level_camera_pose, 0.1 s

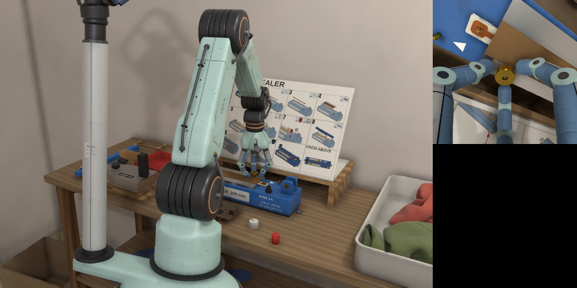R 121 578 1278, 2 100 3, -86 0 51, 32, tips 0 -24 146, 20 12 146, -21 12 146. Base. Camera 665, 0 35 94, 100 1 0
R530645570502600503414500551032t500500500i500500500m500500500 B500500500

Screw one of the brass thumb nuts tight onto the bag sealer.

R530645570501600503401501514032
